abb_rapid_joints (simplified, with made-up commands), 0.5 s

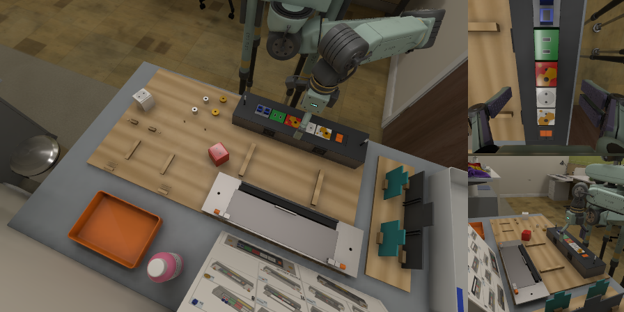R joints -93 104 60 133 59 100 51, 502 109 84, 0 0 -100, -99 15 0, 114. Torso joints 601. Base. Camera 920 -17 624, -42 -7 -90, -24 97 4
MoveAbsJ [-92.7,104.3,60.1,132.9,58.9,100.5,51.5], v10, fine, tool0;
g_MoveTo 113.8;
Set_torso [600.5];
Set_base [0.0,0.0,0.0];

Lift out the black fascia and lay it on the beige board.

MoveAbsJ [-92.8,103.6,61.3,133.9,60.2,99.8,51.2], v20, fine, tool0;
Set_base [0.1,0.0,0.0];
